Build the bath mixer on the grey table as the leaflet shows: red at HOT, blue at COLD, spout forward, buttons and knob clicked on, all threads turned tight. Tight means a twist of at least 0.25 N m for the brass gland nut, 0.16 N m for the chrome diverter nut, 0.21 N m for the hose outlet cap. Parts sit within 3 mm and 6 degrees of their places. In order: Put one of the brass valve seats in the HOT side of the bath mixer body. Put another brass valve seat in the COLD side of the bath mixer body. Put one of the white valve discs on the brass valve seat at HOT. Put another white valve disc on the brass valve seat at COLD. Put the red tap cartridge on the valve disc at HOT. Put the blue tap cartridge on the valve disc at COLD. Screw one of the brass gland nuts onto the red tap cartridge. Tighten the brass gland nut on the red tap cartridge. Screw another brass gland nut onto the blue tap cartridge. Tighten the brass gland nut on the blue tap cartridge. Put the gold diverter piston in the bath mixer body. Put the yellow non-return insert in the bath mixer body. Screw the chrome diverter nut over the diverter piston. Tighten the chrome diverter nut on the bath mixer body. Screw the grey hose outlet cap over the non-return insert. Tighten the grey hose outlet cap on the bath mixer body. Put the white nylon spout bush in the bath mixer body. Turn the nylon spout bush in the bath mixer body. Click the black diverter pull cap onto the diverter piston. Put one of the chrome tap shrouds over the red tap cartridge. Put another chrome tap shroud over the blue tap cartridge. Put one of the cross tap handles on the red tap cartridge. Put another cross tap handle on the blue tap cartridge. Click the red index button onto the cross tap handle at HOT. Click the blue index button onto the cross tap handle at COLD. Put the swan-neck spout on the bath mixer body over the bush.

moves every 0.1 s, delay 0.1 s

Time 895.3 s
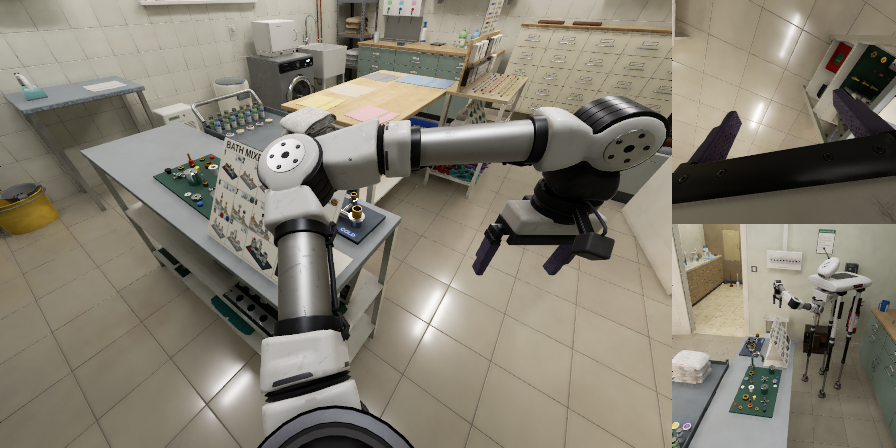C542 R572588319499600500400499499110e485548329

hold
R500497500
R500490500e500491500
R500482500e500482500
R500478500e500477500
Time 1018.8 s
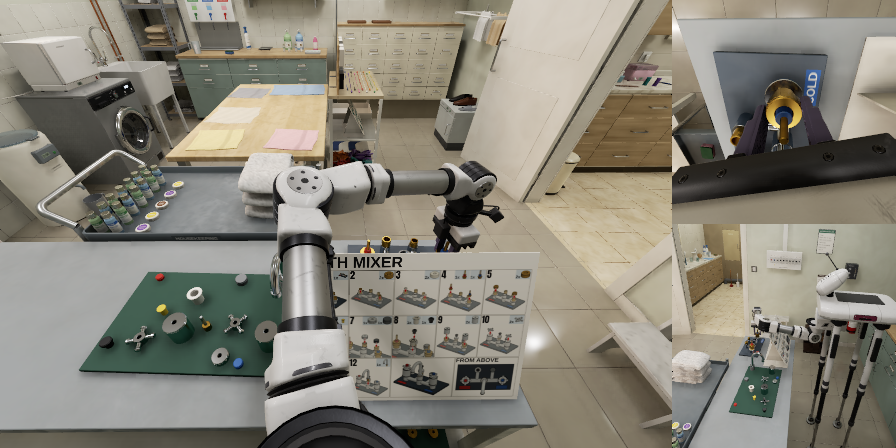C542 R568632365499600500512500401039e485563333

R499501500500559500500
R499501500500550500500
R499501500500537500500
R499501500500519500500
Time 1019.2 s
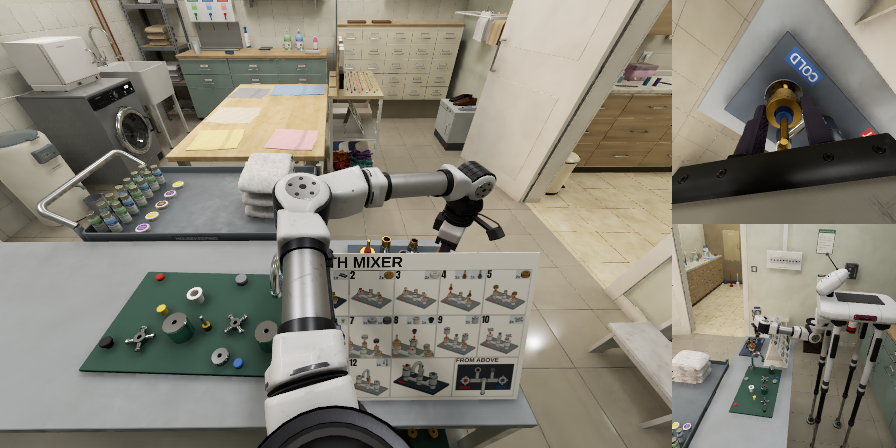C542 R568632365499600500437500422039e485566333

hold
hold
R499501500500500500510
hold
hold
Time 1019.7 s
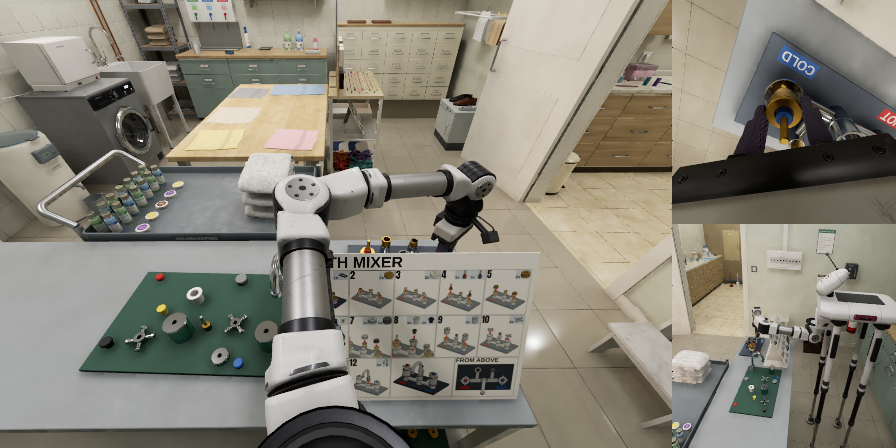C542 R568632365499600500424499435039e484566334

hold
hold
hold
R501499500500499500500
R501499500500488500500
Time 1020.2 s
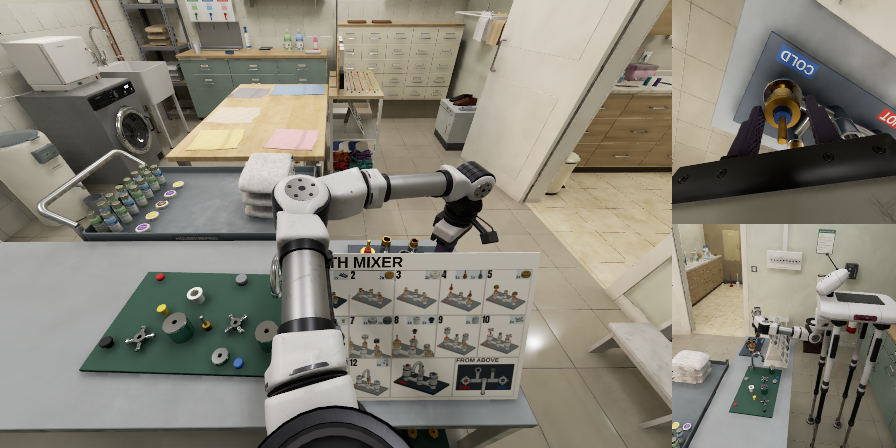C542 R568632365499600500425499434049e484567334

R501499500500473500500
R501500500500457500500
R501500500500446500500
R500500500499440500500
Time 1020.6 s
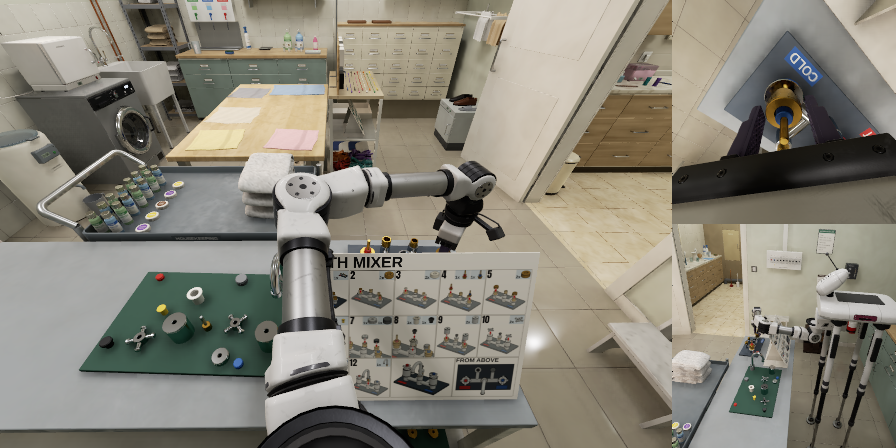C542 R568632365499600500450500413049e485565333

R499500500499438500500
R500500500500438500500
R500499500500438500500
R500499500500438500500
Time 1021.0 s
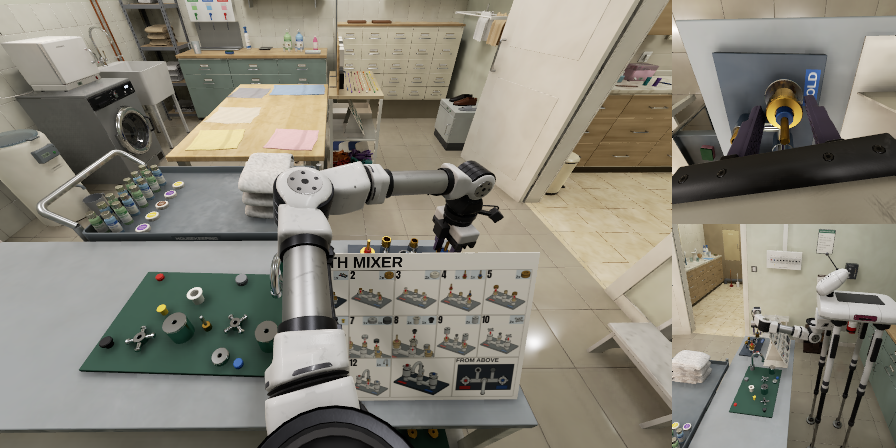C542 R568632365499600499533500405049e485562333

R500500500500438500500
R500500500500438501500
R500500500500438501500
R501500500500438500500
